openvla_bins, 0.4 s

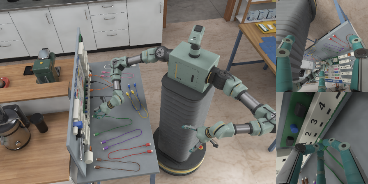R -321 177 1737, -75 52 41, 65 44 62, 5, tips 0 -4 140, 14 2 145, -14 3 145. L 329 270 1363, -38 32 87, -22 88 -42, 142, tips 0 82 147, 71 -41 147, -71 -41 147. Base. Camera 1491, -4 -67 -74

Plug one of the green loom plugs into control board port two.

127 128 128 128 128 128 30 128 127 129 127 129 127 128 129 127 128 128 128 128 128 128 255 128 128 128 128 128 128 128 128 128 128 128 128
